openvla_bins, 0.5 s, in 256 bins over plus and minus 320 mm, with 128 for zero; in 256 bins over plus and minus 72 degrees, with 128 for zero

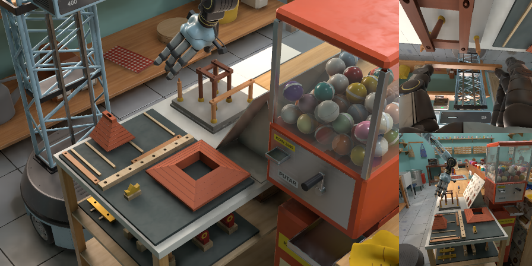R -34 -239 1962, -32 50 81, -73 42 -54, 143, tips 0 -86 176, 30 96 176, 0 80 178, -30 101 174. Camera 2041, -2 -79 -62

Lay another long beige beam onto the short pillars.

137 129 141 128 131 129 215 128 128 128 128 128 128 128 128 128 128 128 128
